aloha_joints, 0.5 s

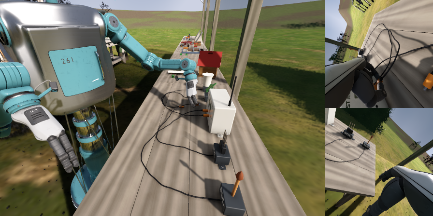R joints 14 19 -6 131 14 -100 18, 429 -245 153, 0 0 -100, 100 0 0, 96, tips 15 -12 123, 21 106 124, 4 106 125. L joints 25 40 -12 84 63 -65 -71, 525 369 57, 30 22 -93, -43 90 8, 3, tips 18 -34 107, 19 -57 108, 7 -45 63. Torso joints 367. Base. Camera 816 -310 450, -53 69 -49, 80 60 -1
[0.431, 0.701, -0.203, 1.465, 1.091, -1.142, -1.233, 0.03, 0.018, -0.034, 0.107, 0.019, -0.057, 0.108, 0.007, -0.045, 0.063, 0.244, 0.340, -0.110, 2.292, 0.249, -1.750, 0.308, 1.00, 0.015, -0.012, 0.123, 0.021, 0.106, 0.124, 0.004, 0.106, 0.125, 0.367, 0.000, 0.000, 0.000]

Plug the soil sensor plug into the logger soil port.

[0.533, 0.675, -0.216, 1.214, 1.150, -1.114, -1.426, 0.00, 0.018, -0.038, 0.105, 0.020, -0.051, 0.105, 0.007, -0.045, 0.063, 0.244, 0.340, -0.111, 2.293, 0.248, -1.751, 0.308, 1.00, 0.015, -0.012, 0.123, 0.021, 0.106, 0.124, 0.004, 0.106, 0.125, 0.367, 0.000, 0.000, 0.000]
